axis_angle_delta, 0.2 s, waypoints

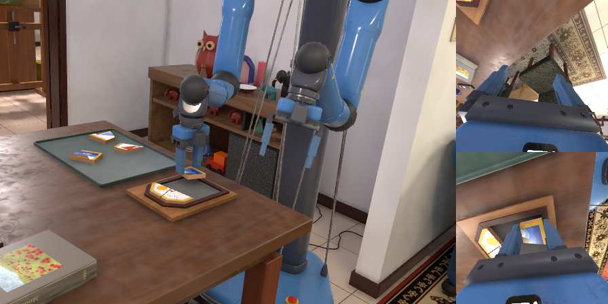R 457 -77 56, 0 0 -100, -98 21 0, 46. L 524 249 203, 34 3 -94, -48 87 -15, 94. Base. Camera 1420 685 558, -78 -52 -34, -58 81 10

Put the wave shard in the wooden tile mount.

right position: 0.0 0.0 -0.4; rotation: 0.12 -0.12 -0.99 0.1; gripper: 3.6
left position: 0.0 0.0 0.0
base: 0.0 0.0 0.0
